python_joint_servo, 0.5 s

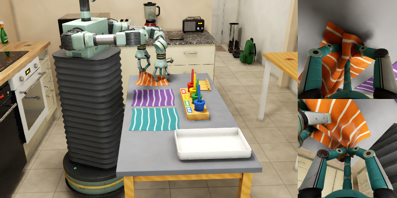R joints 93 -11 -99 99 -118 96 58, 339 152 80, 0 0 -100, -93 -38 0, 2, tips 0 -11 143, 7 3 141, -7 4 142. L joints 77 40 -89 109 -135 103 28, 463 185 15, 0 0 -100, 99 -14 0, 46, tips 0 31 145, 27 -16 145, -27 -16 145. Torso joints 386. Base. Camera 1113 -1667 739, -34 85 -41, 93 36 -3
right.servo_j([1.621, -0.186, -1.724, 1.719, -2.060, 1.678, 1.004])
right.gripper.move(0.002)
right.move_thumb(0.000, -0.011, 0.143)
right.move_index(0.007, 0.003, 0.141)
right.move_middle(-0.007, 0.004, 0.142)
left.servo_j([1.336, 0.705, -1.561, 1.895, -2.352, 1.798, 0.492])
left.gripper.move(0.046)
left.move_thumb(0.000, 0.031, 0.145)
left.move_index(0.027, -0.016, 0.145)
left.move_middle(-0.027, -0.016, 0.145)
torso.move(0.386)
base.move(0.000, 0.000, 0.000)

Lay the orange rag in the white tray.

right.gripper.move(0.021)
right.move_thumb(0.000, 0.012, 0.127)
right.move_index(-0.019, -0.011, 0.119)
right.move_middle(0.019, -0.011, 0.119)
left.servo_j([1.337, 0.708, -1.561, 1.895, -2.351, 1.797, 0.489])
left.gripper.move(0.051)
left.move_thumb(0.000, 0.032, 0.146)
left.move_index(0.030, -0.017, 0.147)
left.move_middle(-0.030, -0.018, 0.147)
